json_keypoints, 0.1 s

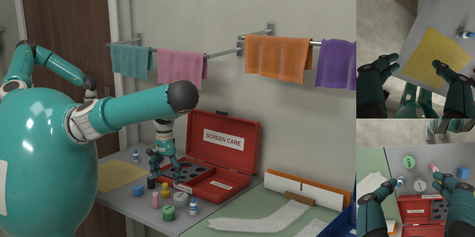R 271 -305 154, 0 0 -100, 0 100 0, 74, tips 0 -48 146, 12 43 146, -12 43 146. L 404 271 155, 1 0 -100, 45 -89 0, 70, tips 0 44 146, 12 -43 147, -12 -43 147. Base. Camera -788 -1342 846, 70 64 -31, 67 -74 -4
{"right": {"points": [270.2, -305.8, 273.9, 270.6, -352.5, 153.7, 270.6, -258.1, 154.1], "thumb": [0.0, -48.1, 145.7], "index": [11.5, 43.4, 146.4], "middle": [-11.5, 43.4, 146.4]}, "left": {"points": [402.7, 271.3, 274.6, 424.3, 231.3, 154.8, 384.1, 311.6, 154.3], "thumb": [0.0, 44.3, 145.7], "index": [11.5, -42.7, 146.5], "middle": [-11.5, -42.7, 146.5]}, "base": [0.0, 0.0, 0.000]}

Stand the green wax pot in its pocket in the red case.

{"right": {"points": [263.2, -313.6, 258.9, 263.3, -358.4, 138.8, 263.4, -268.5, 138.9], "thumb": [0.0, -44.1, 145.7], "index": [11.5, 42.4, 146.4], "middle": [-11.5, 42.4, 146.4]}, "left": {"points": [403.2, 271.2, 274.1, 424.7, 231.3, 154.3, 384.6, 311.4, 153.9], "thumb": [0.0, 44.5, 145.7]}}
